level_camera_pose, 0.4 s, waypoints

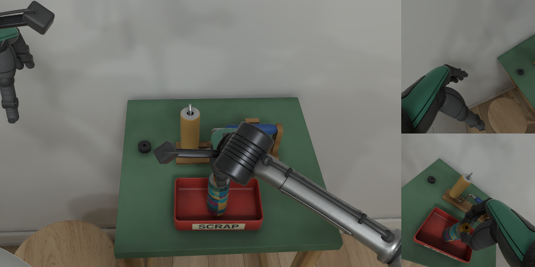R 54 587 412, 1 100 0, 1 0 100, 17, tips 15 31 124, 23 64 125, 7 63 125, -10 40 62, -21 39 57. L -261 413 445, 0 100 0, 13 0 -99, 96, tips 15 12 123, 21 -106 124, 4 -106 125, -13 -107 122, -28 -104 102. Base. Camera 708, 2 75 66, 100 -3 0
R514647353501600500501500600017t500500500i500500500m500500500r500500500l500500500 L435603361500600500513500401096t500500500i500500500m500500500r500500500l500500500 B500500500

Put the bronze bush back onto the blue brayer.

R511638358501600500501500600002t500508498i499495499m500495498r500500496l500500497
